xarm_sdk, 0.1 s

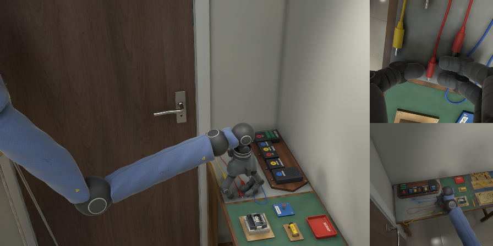R 869 -223 3, 0 0 -100, 100 5 0, 20, tips 0 -22 158, 15 20 160, -15 20 160. Base. Camera 309 -1303 1092, 27 80 -54, 94 -34 -4
arm.set_servo_cartesian([869.2, -223.5, 2.9, 179.9, 0.2, 93.0])
arm.set_gripper_position(112)
arm.move_thumb(0.0, -22.2, 158.5)
arm.move_index(15.2, 20.4, 159.7)
arm.move_middle(-15.2, 20.2, 160.1)
base.move(0.0, 0.0, 0.0)

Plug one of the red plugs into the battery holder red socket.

arm.set_servo_cartesian([869.4, -217.5, 2.7, 179.9, 0.2, 93.0])
arm.set_gripper_position(113)
arm.move_thumb(0.0, -21.7, 158.9)
arm.move_index(15.2, 20.4, 160.2)
arm.move_middle(-15.2, 20.4, 160.2)
